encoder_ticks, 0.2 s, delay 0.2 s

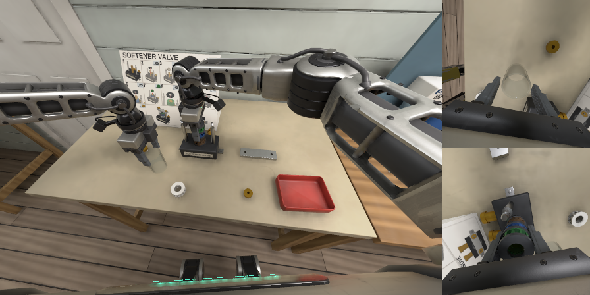R joints 89 -5 -100 55 -85 82 -21, 504 61 101, 0 -1 -100, -99 16 0, 49. L joints 95 49 -109 106 -91 74 -43, 428 215 83, 0 0 -100, 99 -16 0, 65. Torso joints 425. Base. Head -3 50. Camera 117 -4 474, 64 -3 -77, -5 -100 0
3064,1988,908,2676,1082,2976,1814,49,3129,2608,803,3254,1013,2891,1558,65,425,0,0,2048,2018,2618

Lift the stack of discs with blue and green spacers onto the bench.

3141,2001,952,2697,1123,3048,1820,39,3156,2595,825,3364,1019,2926,1677,64,425,0,0,2048,2018,2618
